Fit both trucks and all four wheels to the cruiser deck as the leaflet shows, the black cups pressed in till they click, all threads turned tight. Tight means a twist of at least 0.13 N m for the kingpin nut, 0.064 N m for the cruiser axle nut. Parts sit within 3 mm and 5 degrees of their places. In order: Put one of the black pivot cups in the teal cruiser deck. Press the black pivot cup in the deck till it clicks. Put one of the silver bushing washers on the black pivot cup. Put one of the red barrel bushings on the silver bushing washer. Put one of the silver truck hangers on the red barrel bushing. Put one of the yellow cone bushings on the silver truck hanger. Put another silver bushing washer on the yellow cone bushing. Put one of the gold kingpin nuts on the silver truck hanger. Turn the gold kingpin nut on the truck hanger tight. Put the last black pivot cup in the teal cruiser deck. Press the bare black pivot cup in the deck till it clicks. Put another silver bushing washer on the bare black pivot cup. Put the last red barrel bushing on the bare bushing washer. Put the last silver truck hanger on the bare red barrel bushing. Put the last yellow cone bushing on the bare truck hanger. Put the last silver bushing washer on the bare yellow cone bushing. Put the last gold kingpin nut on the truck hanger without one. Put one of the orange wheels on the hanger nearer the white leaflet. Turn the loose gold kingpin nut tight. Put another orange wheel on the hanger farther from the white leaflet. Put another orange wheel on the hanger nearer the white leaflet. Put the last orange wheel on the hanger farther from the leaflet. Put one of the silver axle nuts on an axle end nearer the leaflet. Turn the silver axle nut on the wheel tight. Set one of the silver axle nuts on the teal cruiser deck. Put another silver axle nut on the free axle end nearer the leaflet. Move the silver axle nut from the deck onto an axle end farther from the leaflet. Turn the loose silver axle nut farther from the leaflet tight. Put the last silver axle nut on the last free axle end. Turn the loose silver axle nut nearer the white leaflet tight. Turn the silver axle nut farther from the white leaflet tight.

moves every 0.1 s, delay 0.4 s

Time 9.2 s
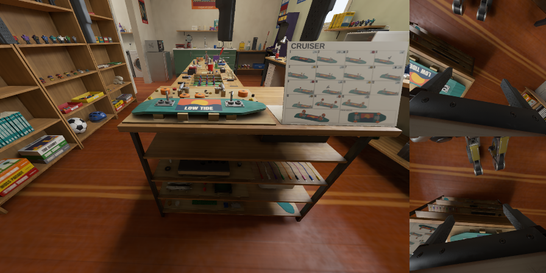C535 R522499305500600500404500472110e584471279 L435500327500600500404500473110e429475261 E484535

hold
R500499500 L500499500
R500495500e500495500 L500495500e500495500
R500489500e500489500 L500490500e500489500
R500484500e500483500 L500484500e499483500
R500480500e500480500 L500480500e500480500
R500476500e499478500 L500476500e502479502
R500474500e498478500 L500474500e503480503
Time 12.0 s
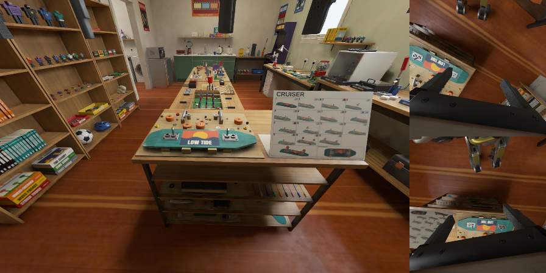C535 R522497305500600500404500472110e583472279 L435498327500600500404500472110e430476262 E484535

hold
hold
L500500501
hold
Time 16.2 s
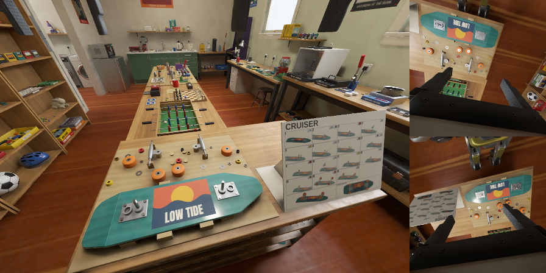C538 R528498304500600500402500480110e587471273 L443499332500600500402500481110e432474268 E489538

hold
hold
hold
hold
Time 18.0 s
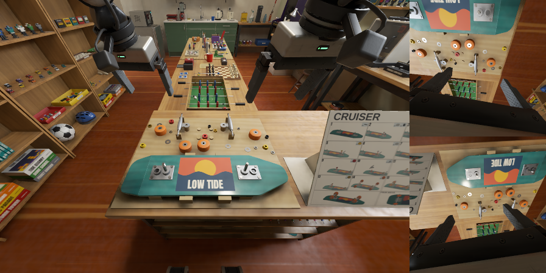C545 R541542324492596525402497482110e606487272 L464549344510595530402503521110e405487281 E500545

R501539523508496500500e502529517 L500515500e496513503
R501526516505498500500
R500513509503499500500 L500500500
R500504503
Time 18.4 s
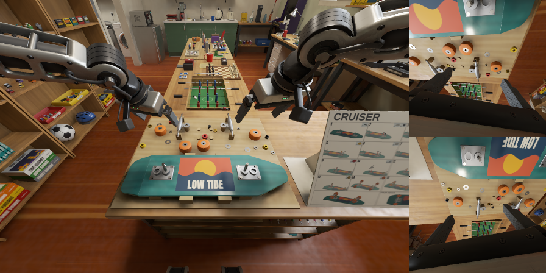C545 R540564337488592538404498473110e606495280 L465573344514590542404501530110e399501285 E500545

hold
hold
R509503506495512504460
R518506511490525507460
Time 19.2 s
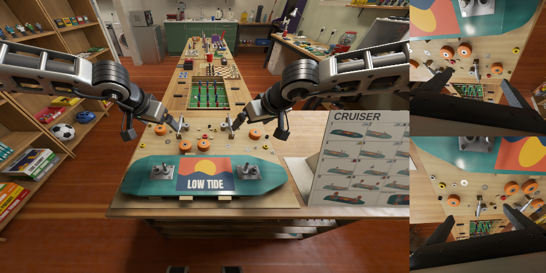C545 R541577345487589543403497476105e607504285 L465577344515588544405500531110e398504286 E500545

R528521516489547504500e490518515
R527522516490548502500e488520516
R526523515492548500500e483516517
R526522515494548498500
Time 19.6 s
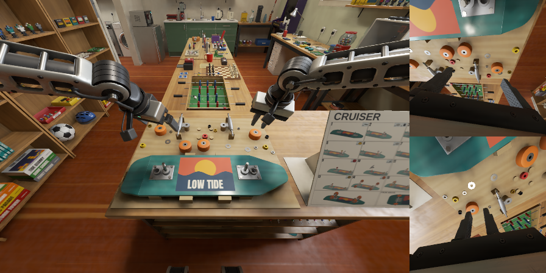C545 R554584353499596527412486544026e603508291 L465577344514588545405500531110e398504286 E500545

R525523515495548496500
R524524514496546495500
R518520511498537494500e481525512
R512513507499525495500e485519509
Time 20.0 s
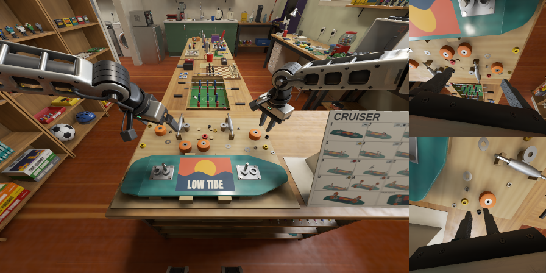C545 R566594360510599510464494593026e596516298 L465577344514588544405500531110e398504286 E500545

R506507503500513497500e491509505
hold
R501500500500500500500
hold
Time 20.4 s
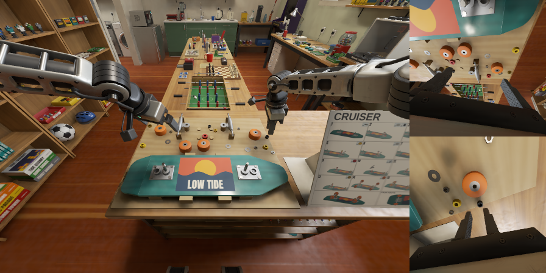C545 R574603364518598496520500598026e589524303 L465577344514588544405500531110e398504286 E500545

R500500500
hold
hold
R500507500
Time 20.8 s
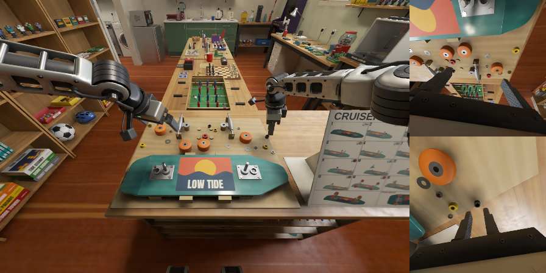C545 R576604365520598494531500595026e586526304 L465577344514588544405500531110e398504286 E500545

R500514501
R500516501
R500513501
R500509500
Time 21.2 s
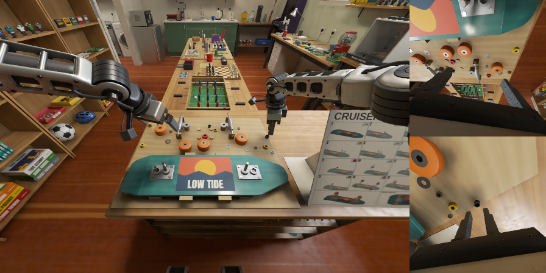C545 R576604365520598494531500595026e586526304 L465577344515588544405500531110e398504286 E500545

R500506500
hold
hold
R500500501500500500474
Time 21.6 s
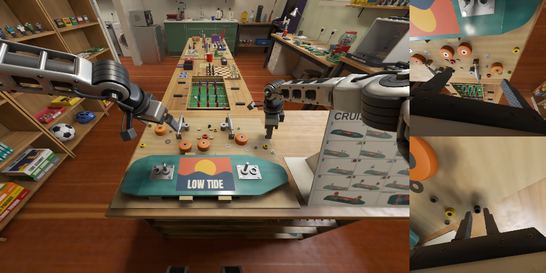C545 R576611365520598493531500595026e585530305 L465577344514588544405500531110e398504286 E500545

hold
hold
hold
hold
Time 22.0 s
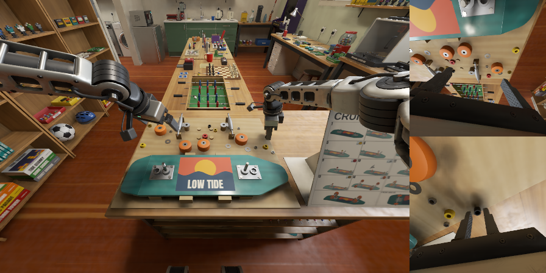C545 R576612365520598494531500595025e585531305 L465577344514588544405500531110e398504286 E500545

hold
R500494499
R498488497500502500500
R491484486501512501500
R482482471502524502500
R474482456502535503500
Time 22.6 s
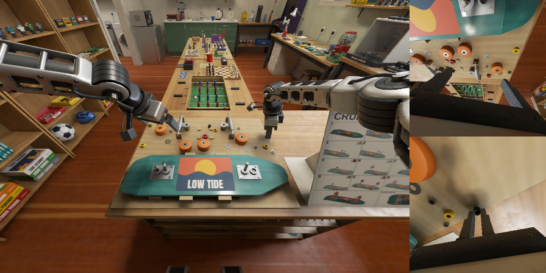C545 R576612366520598494531500595014e584531305 L465577344515588544405500531110e398504286 E500545

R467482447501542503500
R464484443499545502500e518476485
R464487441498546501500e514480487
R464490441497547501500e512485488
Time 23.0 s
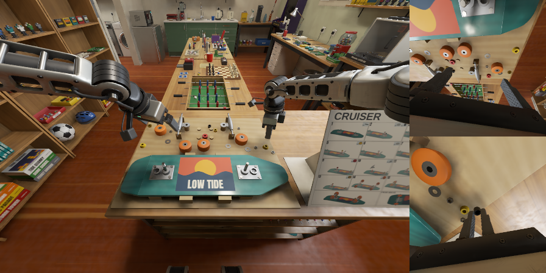C545 R570605357516598492553498585014e590524303 L465577344515588544405500531110e398504286 E500545

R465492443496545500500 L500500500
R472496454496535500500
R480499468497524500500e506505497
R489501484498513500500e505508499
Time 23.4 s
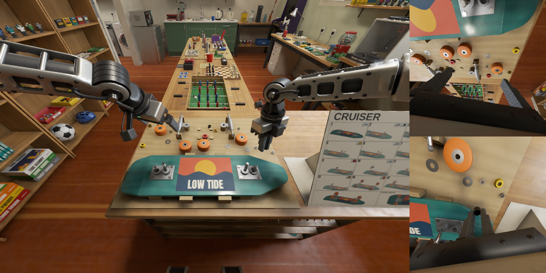C545 R555598332506599485594500534014e599515296 L465577344515588544405500531110e398504286 E500545

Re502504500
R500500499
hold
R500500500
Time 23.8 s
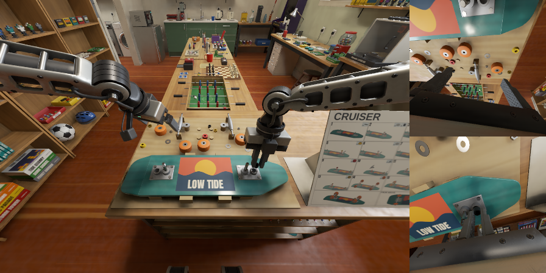C545 R544597315498598480599500488014e602513293 L465577344515588544405500531110e398504286 E500545

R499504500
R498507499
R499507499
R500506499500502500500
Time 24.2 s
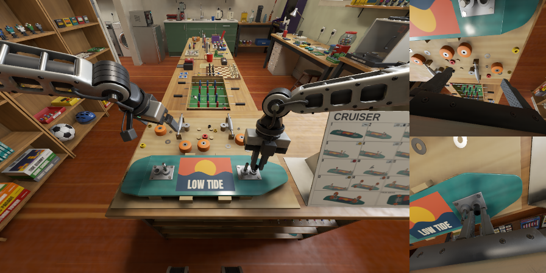C545 R544597314497598479599500486014e603514293 L465577344515588544405500531110e398504286 E500545

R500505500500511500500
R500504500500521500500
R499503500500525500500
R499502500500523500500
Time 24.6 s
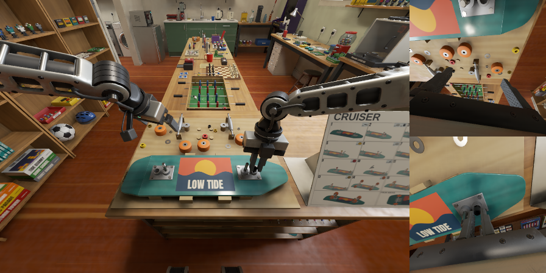C545 R544600314497598479599500485014e602515293 L465577344515588544405500531110e398504286 E500545

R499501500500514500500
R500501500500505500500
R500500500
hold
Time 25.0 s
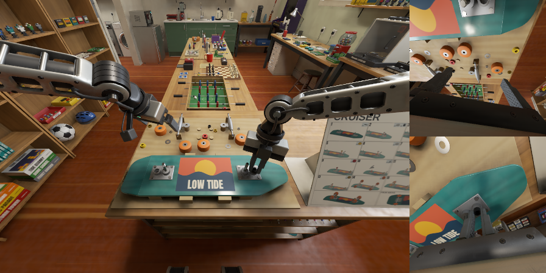C545 R543601314491598481591500458014e604515292 L465577344515588544405500531110e398504286 E500545

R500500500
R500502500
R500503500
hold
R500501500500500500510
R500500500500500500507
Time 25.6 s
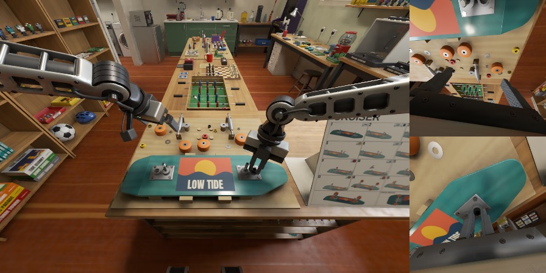C545 R543601314490598482587500450014e605516291 L465577344515588544405500531110e398504286 E500545

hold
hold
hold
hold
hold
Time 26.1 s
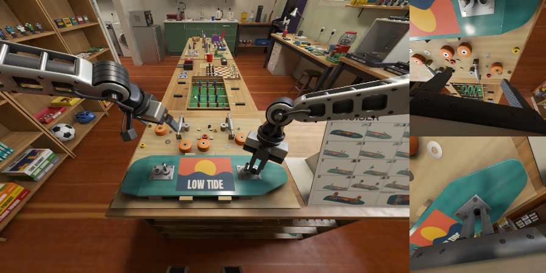C545 R543602314490598482587500450014e605516292 L465577344514588544405500531110e398504286 E500545

R500495500
R500491500502500499500
R501493502510500494500e501496498
R502498503517500490479e498494500
R501499503514500493500
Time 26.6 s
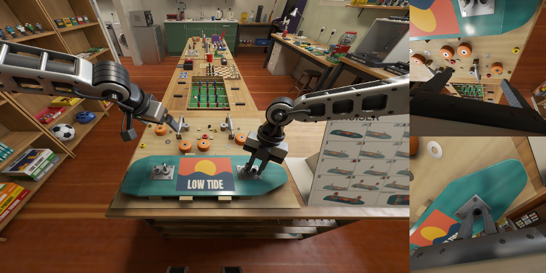C545 R543602314490598482587500450021e605516291 L465577344514588544405500531110e398504286 E500545

hold
R500500500
R500502500
R500507499
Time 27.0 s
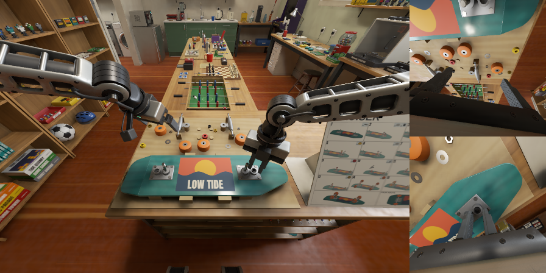C545 R544600315498600495587500450013e605514291 L465577344514588544405500531110e398504286 E500545

R500512500
R500512500
R500511500e501510502
R500513500e501514502
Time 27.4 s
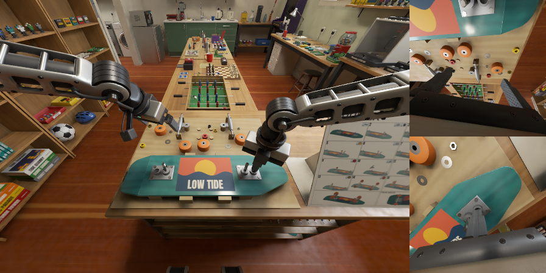C545 R544600315500600500587500450000e604513291 L465577344514588544405500531110e398504286 E500545

R501515500e501514502
Re500511502
hold
hold
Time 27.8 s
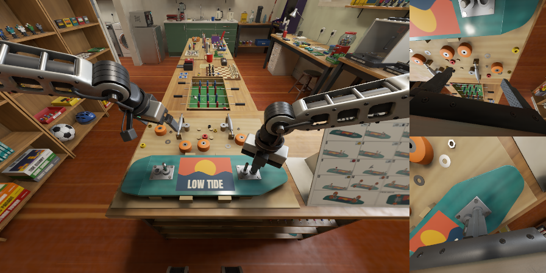C545 R544602316500600501587500450000e604515292 L465577344515588545405500531110e398504286 E500545

R500515500499500500500
hold
R500514500
R500506500
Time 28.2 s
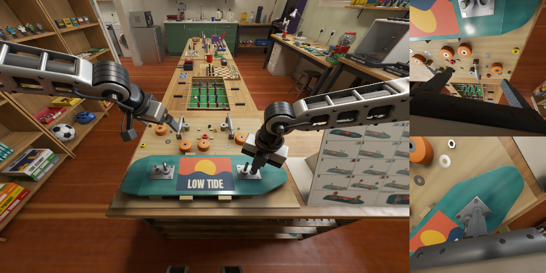C545 R544602316500600501587500450000e605517292 L465577344515588545405500531110e398504287 E500545

R500496500
R500483500
R499474502500500500535
R493481516500501500500
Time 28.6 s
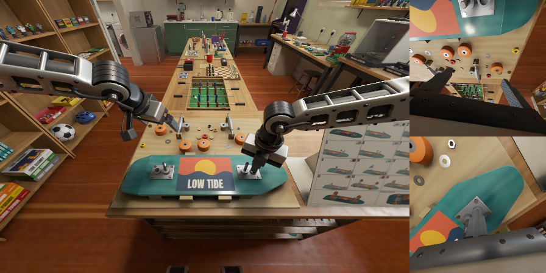C545 R544602316501600501587500450000e605517292 L465576344515588545405500531110e398504286 E500545

R487495533500503500500
R481507547500504500500
R477514555500504500500
R476520557501504500500e458517527
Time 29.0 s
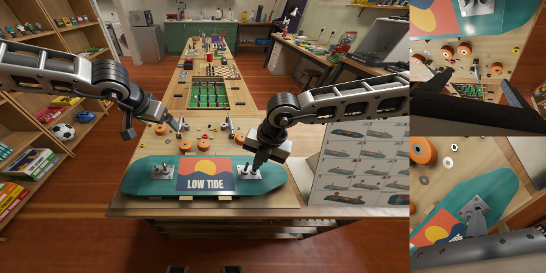C545 R543594316500600500587500450024e604513291 L465576344515588545405500531110e398504286 E500545

R478524553501504500500e456520524
R483523541501503500500
R488519527501503501500
R494511514
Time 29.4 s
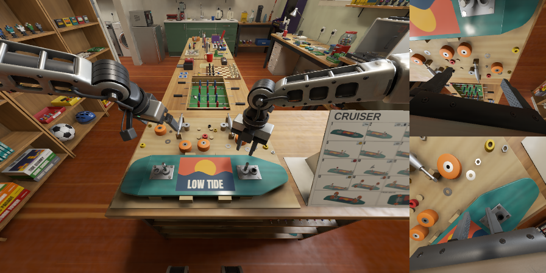C545 R536597334500600499584499446035e594517299 L465576344514588544405500531110e398504286 E500545

hold
hold
hold
R501507500
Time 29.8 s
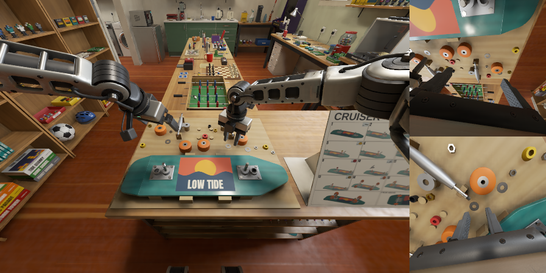C545 R529606352500600499581500441035e579525307 L465577344514588544405500531110e398504286 E500545

R500514500
R499516500
R499513500
R500509500
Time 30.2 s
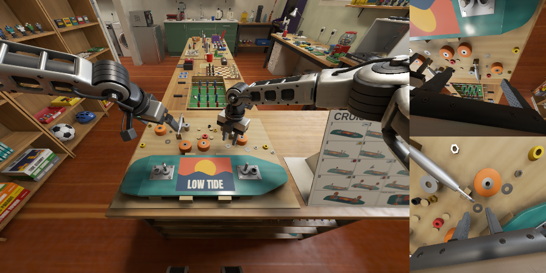C545 R528607353500600500581500441035e578526307 L465577344514588544405500531110e398504286 E500545

R500506500
hold
hold
R500500500500500500486
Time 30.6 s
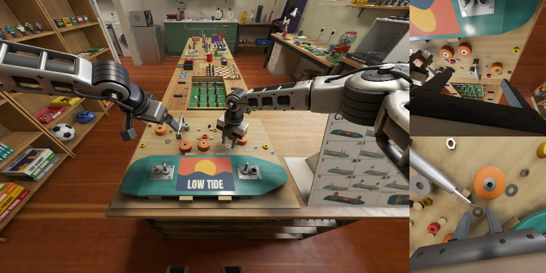C545 R528613353500600500581500441035e576530308 L465577344515588544405500531110e398504286 E500545

hold
hold
hold
hold
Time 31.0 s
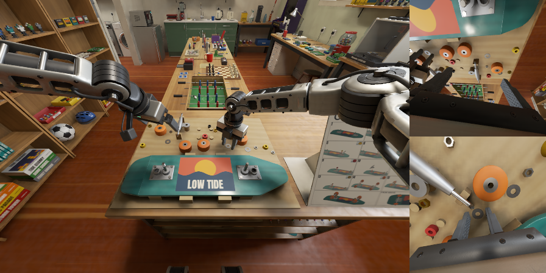C545 R528614353500600500581500441035e576530308 L465577344515588544405500531110e398504286 E500545

hold
R500495500
R500488498
R502478492
R504471484
R506465474500501500500
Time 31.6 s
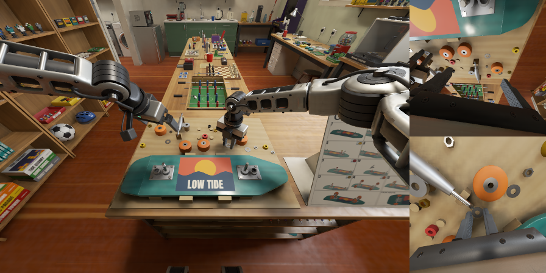C545 R528614353500600500581500441024e576530308 L465577344515588544405500531110e398504286 E500545

R507463466
R509464459499501499500
R510469454499502499500e526473481
R511477451
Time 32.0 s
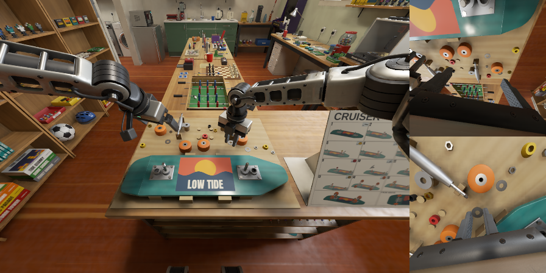C545 R529602346500600501580501441024e583521305 L465577344515588544405500531110e398504286 E500545

R510485450499501500500
R508496460499501500500
R506505473
R503506486
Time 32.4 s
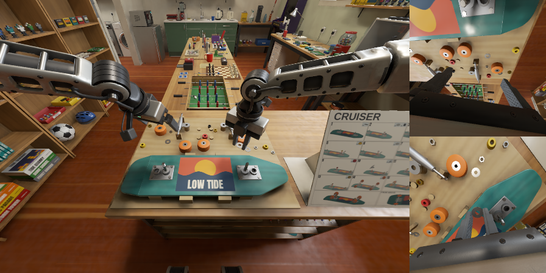C545 R533589330500600501579501439024e592513299 L465577344515588544405500531110e398504286 E500545

hold
hold
hold
R499504501
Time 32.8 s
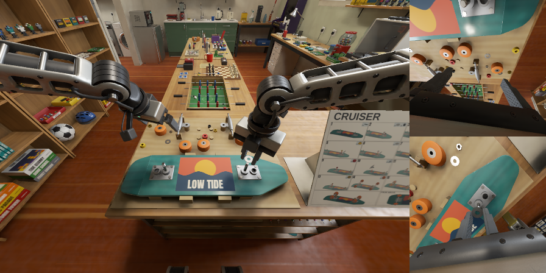C545 R536588315500600501579500438024e600509293 L465577344515588544405500531110e398504286 E500545

R499507501
R499508501
R499506501501502500500
R500504501501511500500
R500503500500520500500
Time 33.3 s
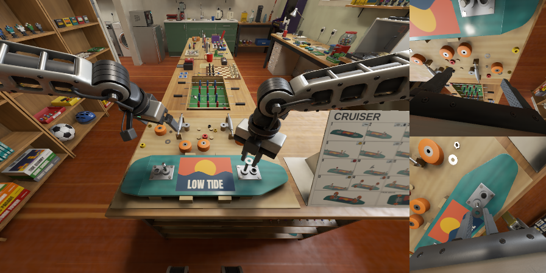C545 R536589315500600500579500438024e600510293 L465577344514588544405500531110e398504286 E500545

R500504500500525500500e498497501
R499504500500524500500
R500502501500515500500
hold
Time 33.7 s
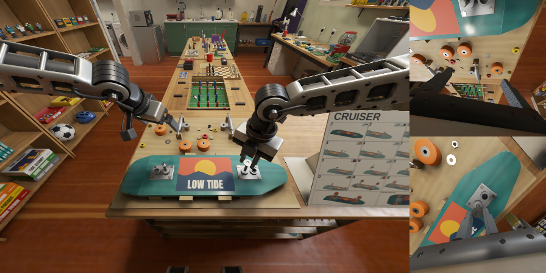C545 R536592315501600501574500433024e600511294 L465577344514588544405500531110e398504286 E500545

hold
R501500500506499490500
R501500500512500480500
R500500500514500476500
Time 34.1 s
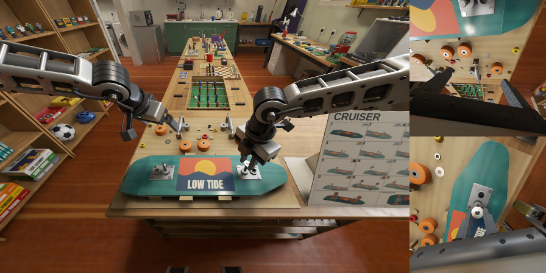C545 R535593315501600501550500413023e599511295 L465577344515588544405500531110e398504286 E500545

R499500500513501477500
R500501501507507486500
R500502501502513495500
R500503500500515500500
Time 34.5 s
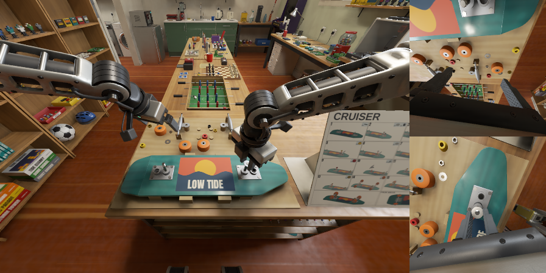C545 R536593315515598509549501413023e591507298 L465577344514588544405500531110e398504286 E500545

R500503499500515501500
R500502500500509500500
R500501500500503500500
hold
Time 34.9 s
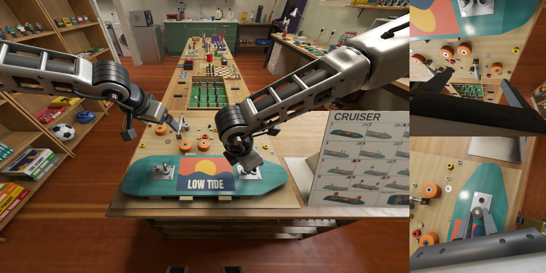C545 R536594315538591517541500409023e576505303 L465577344514588544405500531110e398504286 E500545

hold
R500507500
R500514500e494506503
R500517500
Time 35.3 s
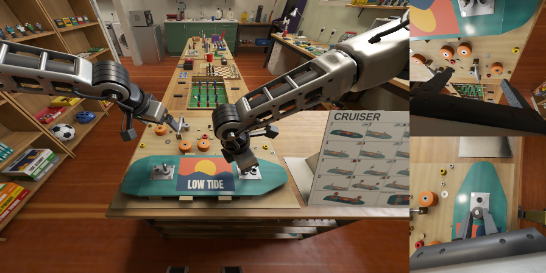C545 R536595315540591512527501404023e575507304 L465577344515588544405500531110e398504286 E500545

R500516500
R499511500
R500505500
hold
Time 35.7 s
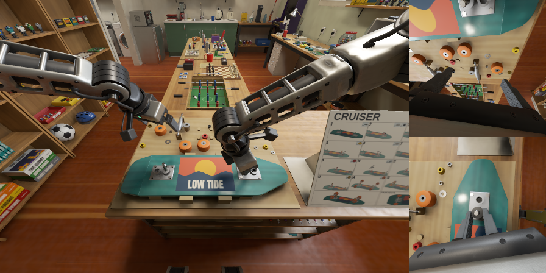C545 R536598315540591512527501404023e574509305 L465577344514588544405500531110e398504286 E500545

R500500500500500500507
hold
hold
hold
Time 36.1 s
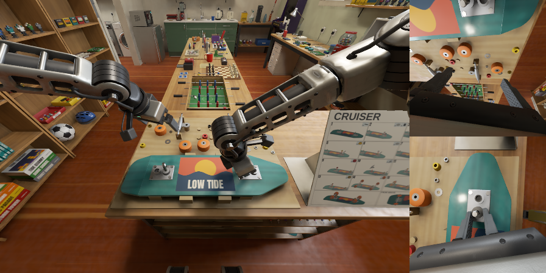C545 R536602315540591512527501404023e573511306 L465577344514588544405500531110e398504286 E500545

R500498500
R500487500
R500474500
R500468500
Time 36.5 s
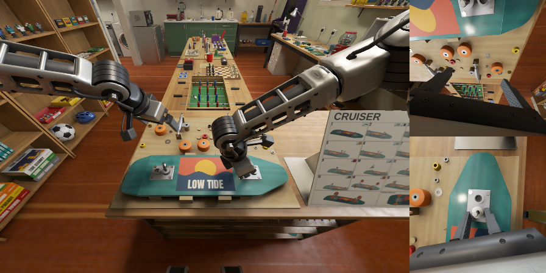C545 R536602315540591512527501404030e573511306 L465577344515588544405500531110e398504286 E500545

R499469502499500500503
R494471512499501501500
R486474524500501504500
R475482538499502513500
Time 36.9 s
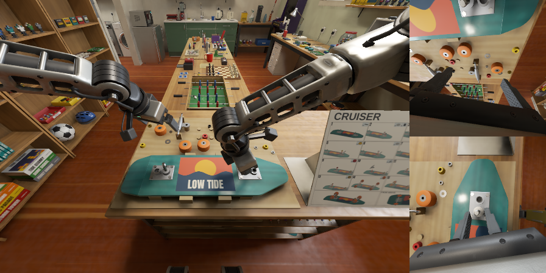C545 R535595315539591512527501404030e575507305 L465577344515588544405500531110e398504286 E500545

R467491549497504522500
R464503554496505526500
R464513555496505526500
R464523552495505526500
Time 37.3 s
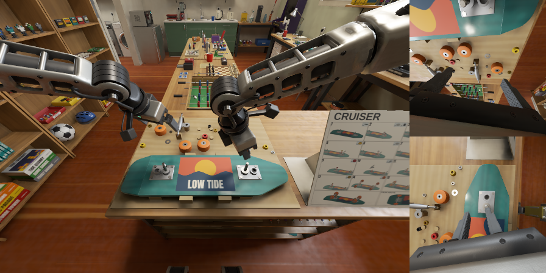C545 R531583322535593511526501404033e576502302 L465577344515588544405500531110e398504286 E500545

R465530549495505526500
R468537545495505525500
R473540539495504523500
R481538528497503515500
